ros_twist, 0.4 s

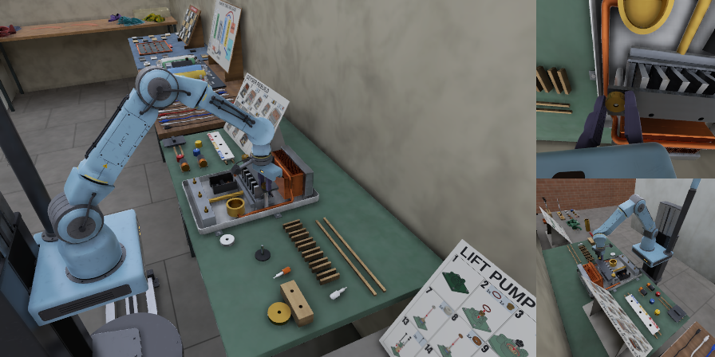R 610 42 103, -1 0 -100, -33 95 0, 25. Base. Camera 284 -844 772, 30 77 -57, 92 -38 -3

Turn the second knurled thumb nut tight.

twist: {linear: {x: 0.022, y: -0.005, z: -0.001}, angular: {x: -0.03, y: 0.00, z: -2.15}}
gripper: {position: 0.000}
cmd_vel: {linear: {x: 0.000, y: 0.000}, angular: {z: 0.000}}
